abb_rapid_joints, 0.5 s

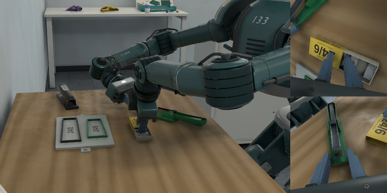R joints 63 50 -77 84 -48 94 -104, 374 -175 18, -60 62 -50, 72 70 0, 33. L joints 85 31 -97 108 -89 54 -106, 410 -18 25, 0 -49 -87, 1 87 -49, 22. Torso joints 247. Base. Camera 613 1060 445, -18 -94 -29, -98 19 1
T_ROB_R: MoveAbsJ [62.5,49.6,-76.7,84.1,-47.8,94.0,-103.6], vmax, fine, tool0;
T_ROB_R: g_MoveTo 33.1;
T_ROB_L: MoveAbsJ [85.3,30.8,-96.7,107.5,-89.2,53.8,-105.8], vmax, fine, tool0;
T_ROB_L: g_MoveTo 22.0;
Set_torso [247.5];
Set_base [0.0,0.0,0.0];

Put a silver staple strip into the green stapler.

T_ROB_R: MoveAbsJ [62.5,49.6,-76.6,84.0,-47.7,94.1,-103.7], vmax, fine, tool0;
T_ROB_R: g_MoveTo 19.6;
T_ROB_L: MoveAbsJ [89.6,26.7,-97.9,105.8,-88.2,61.7,-102.4], vmax, fine, tool0;
T_ROB_L: g_MoveTo 18.0;
Set_base [-0.2,0.0,0.0];
